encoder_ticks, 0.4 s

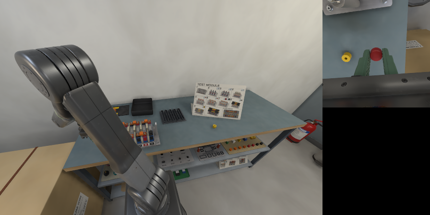R joints -51 33 94 0 53 142, 397 311 121, 0 1 -100, -100 4 0, 22. Torso joints 530. Base. Head -11 38. Camera -84 -15 684, 77 -15 -62, -19 -98 0
1471,2420,3114,2053,2650,3668,22,530,0,0,2048,1923,2480

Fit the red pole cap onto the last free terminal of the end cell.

1564,2294,3224,2051,2670,3577,16,530,0,0,2048,1923,2480
